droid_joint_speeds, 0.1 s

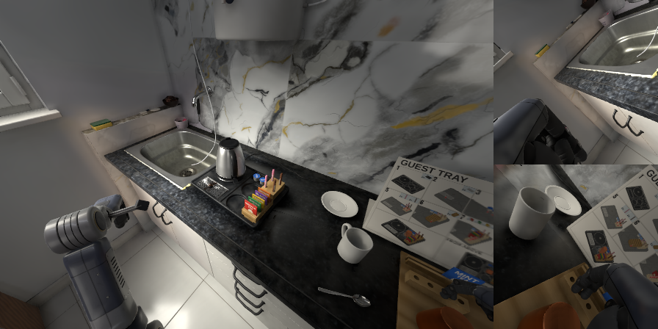R joints 101 24 -22 117 50 -115 -42, 232 -482 966, 0 0 -100, 99 -11 0, 77, tips 15 1 125, 24 92 126, 7 93 125, -10 41 66, -21 39 59. L joints 17 19 13 124 -5 -91 -2, 442 394 1006, 21 13 -97, -83 -50 -25, 0, tips 21 -44 80, 17 -48 125, 6 -44 74, -10 -40 66, -22 -39 60. Torso joints 598. Base. Camera 119 2 1473, 80 2 -60, 3 -100 0

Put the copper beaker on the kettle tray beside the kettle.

[-0.13, -0.37, 0.14, -0.07, -0.32, 0.19, -0.46, 0.23, 0.000, 0.014, 0.000, 0.000, -0.027, 0.000, 0.000, -0.026, 0.000, 0.000, 0.000, 0.000, 0.000, 0.000, 0.000, 0.00, -0.01, 0.00, -0.01, 0.00, 0.02, 0.00, 1.00, 0.000, 0.000, 0.000, 0.000, 0.000, 0.000, 0.000, 0.000, 0.000, 0.000, 0.000, 0.000, 0.000, 0.000, 0.000, 0.004, 0.000, 0.000, 0.00]
